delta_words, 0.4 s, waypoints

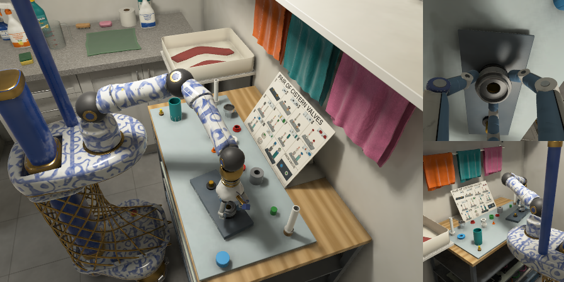R 62 912 604, -1 100 -1, -100 -1 -3, 54, tips 0 -35 147, 30 17 146, -30 17 147. Base. Camera 1815, 0 70 72, 100 0 0

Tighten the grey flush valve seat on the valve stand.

R right 0 tipaway 0 open 11t500495500i504503500m495502500 B500500500
